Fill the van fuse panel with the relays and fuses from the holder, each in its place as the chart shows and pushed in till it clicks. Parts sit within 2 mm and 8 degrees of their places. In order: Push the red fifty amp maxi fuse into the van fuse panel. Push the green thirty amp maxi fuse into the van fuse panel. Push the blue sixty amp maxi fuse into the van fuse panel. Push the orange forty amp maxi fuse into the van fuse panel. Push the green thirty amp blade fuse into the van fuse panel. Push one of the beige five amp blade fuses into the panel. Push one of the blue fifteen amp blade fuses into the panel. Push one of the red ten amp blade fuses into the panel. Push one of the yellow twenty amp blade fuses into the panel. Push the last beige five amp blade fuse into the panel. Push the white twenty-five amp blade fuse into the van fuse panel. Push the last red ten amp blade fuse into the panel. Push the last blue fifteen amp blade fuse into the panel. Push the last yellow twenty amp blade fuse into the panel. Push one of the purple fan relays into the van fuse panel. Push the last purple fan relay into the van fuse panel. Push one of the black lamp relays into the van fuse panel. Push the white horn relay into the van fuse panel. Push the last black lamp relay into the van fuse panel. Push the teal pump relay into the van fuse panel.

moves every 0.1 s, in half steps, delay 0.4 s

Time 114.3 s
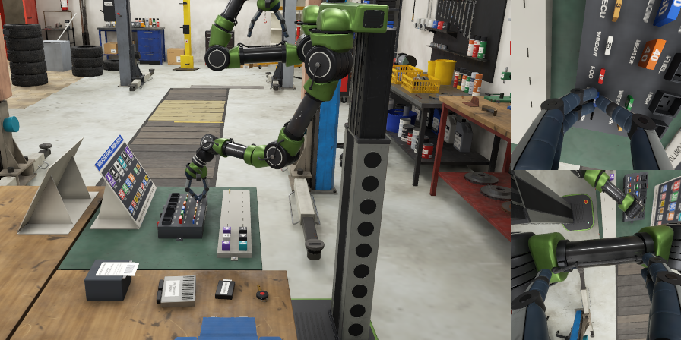C520 R511537759500600500400500498126t500425646i512574647m488574647e462561758 L442701726504600501401504487000t500508643i512493645m488492645e525636675

Lt500486493i500513494m500512495
Lt500485493
Lt500483491i500515493m500514494
Lt500480489i500517492m500516492
Lt500490495i500508496m500508496
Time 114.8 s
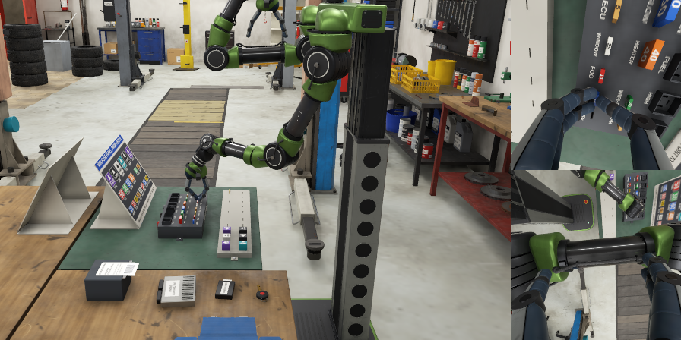C520 R510537760500600500400500498126t500425646i512574647m488574647e462561758 L442700726505600500401505487000t500508644i512493646m488492645e525636675

Lt500500499i500499500m500499500
L504490498t500502500i500498500m500498500
L502478498t500502500i500497500m500497500
L514468514t500503500i500496500m500496500
L531464541500502500500t500503500i500494500m500496500
L552470571500506500500t500503501i500494501m500496501
L570482594500508500500t500503501
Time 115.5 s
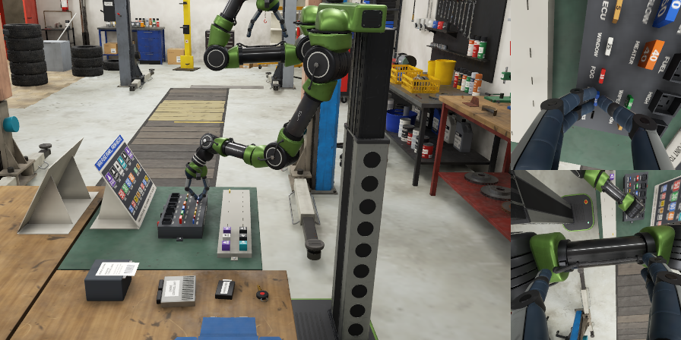C520 R511537759500600500400500498126t500425646i512574647m488574647e462561758 L442700726505600501401505487003t500511644i512492646m488491646e525636675

L580494608500508500500t500503501m500497500
L586506612500508500500i500498500m500498500
L583514614500508500500
L586522612502510500500
L578528604502508500500
